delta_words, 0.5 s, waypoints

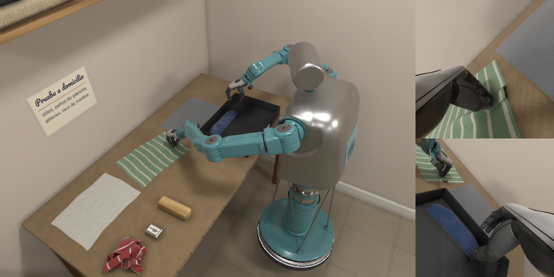R 99 1024 1429, 0 100 0, -92 0 40, 47, tips 15 16 124, 21 77 125, 4 78 125. L -255 1191 1260, -12 99 7, 85 13 -51, 0, tips 14 -42 124, 19 -50 125, 5 -48 124. Base. Camera 2006, -4 68 74, 100 6 0

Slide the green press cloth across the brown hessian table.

R right 0 tipaway 0 close 1t499500500i500500500m500500500 L right 46 down 2 near 37 tipnear 1 cw 13 tipright 2t503482493i501515493m499505498 B500500500
